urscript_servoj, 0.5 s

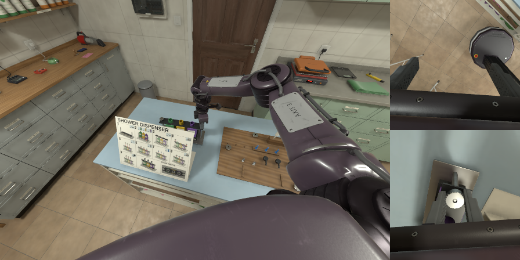R joints 92 21 -124 58 -62 18 -130, 606 -214 140, 0 -1 -100, -99 14 0, 26. L joints 17 137 -17 111 -76 43 103, 326 485 457, 0 0 -100, 0 -100 0, 110. Torso joints 906. Base. Head -17 52. Camera 128 -21 749, 59 -19 -79, -30 -95 0
servoj([1.6027, 0.3590, -2.1672, 1.0105, -1.0769, 0.3181, -2.2759]) # right
rq_move(195) # right
servoj([0.2924, 2.3984, -0.2989, 1.9460, -1.3187, 0.7580, 1.7924]) # left
rq_move(0) # left
set_torso([0.906])
set_base([0.000, 0.000, 0.0000])
set_head([-0.3040, 0.9060])

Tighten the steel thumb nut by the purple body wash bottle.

servoj([1.5032, 0.3964, -1.9344, 0.9553, -1.2111, 0.1603, -1.4556]) # right
rq_move(255) # right
servoj([0.2932, 2.3981, -0.2998, 1.9463, -1.3185, 0.7576, 1.7923]) # left
set_head([-0.3013, 0.9058])
